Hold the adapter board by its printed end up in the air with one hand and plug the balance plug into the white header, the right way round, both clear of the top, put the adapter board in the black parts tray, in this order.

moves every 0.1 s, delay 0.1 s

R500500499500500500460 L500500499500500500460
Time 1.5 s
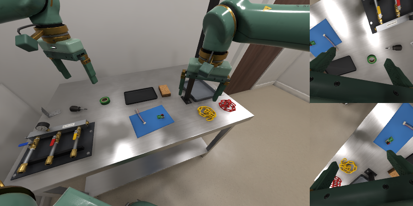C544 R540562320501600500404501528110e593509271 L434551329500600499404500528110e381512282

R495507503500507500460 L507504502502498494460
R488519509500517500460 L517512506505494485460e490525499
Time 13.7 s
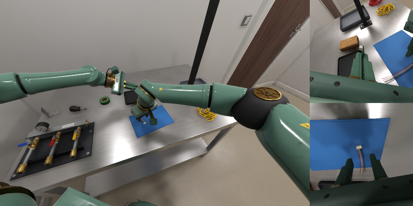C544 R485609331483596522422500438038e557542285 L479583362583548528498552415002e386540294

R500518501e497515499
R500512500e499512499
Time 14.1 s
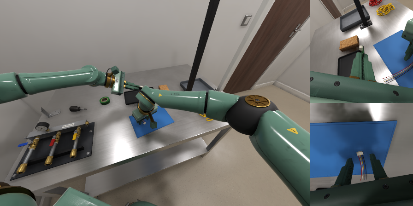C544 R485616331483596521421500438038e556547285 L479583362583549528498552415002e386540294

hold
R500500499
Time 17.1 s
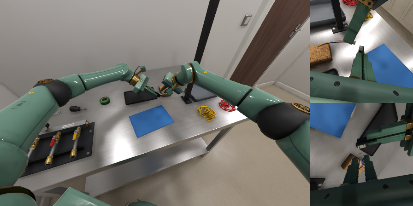C544 R513592368458578547418445517014e577549282 L505595361581555482474508404002e417553313

hold
R498500499501501500500
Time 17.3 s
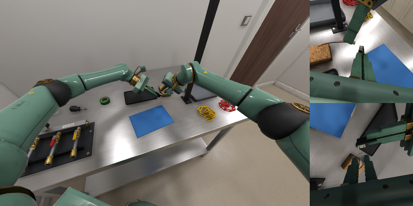C544 R513592368458578547418445517014e577549282 L505595360581555482474508404002e417553313

R493500498501502501500
R491500497501502501500
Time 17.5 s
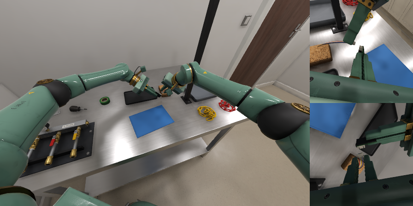C544 R512592368458577548419445518014e577550282 L505595360581555483474508404002e417553313

R494500497
R498500498
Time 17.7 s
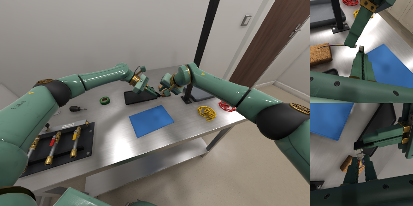C544 R510592368458577549419444519014e577550282 L505595360581555483474509404002e417553313

hold
hold
hold
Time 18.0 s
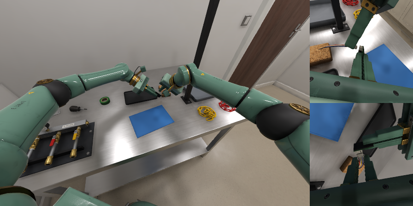C544 R510592367458577549419444519014e577550282 L505595360581555483474509404002e417553313

R500499498500499499500
R500499497
R499500496
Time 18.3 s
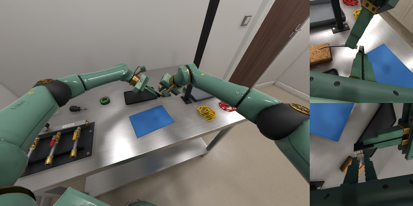C544 R510592367458577548419445518014e577550282 L505595360581555483474509404002e417553313

R499500496
R498500494
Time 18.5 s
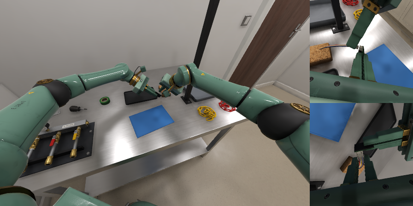C544 R510592367459577548418445518014e577549282 L505595360581555483474509404002e417553313

R497500492500499500500
R497500491500499500500
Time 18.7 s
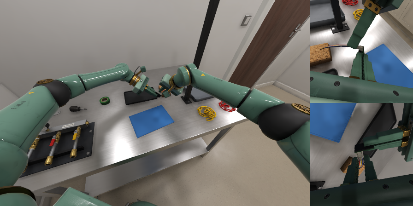C544 R510592366459577549418445518014e579550282 L505595360581555482473508404002e417553313

R496500489e505505498
R495501487e505505498
